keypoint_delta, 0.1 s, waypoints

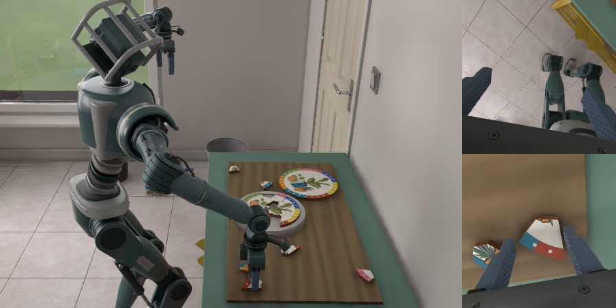R 81 994 1116, 0 100 -1, 4 -1 -100, 58. L -259 634 1956, 1 100 -1, 50 -1 -87, 110. Base. Camera 1033, 1 47 89, 100 -1 0

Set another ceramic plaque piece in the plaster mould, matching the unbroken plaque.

R500506500500500495500500505 L501501499498500501498498501 B500500500
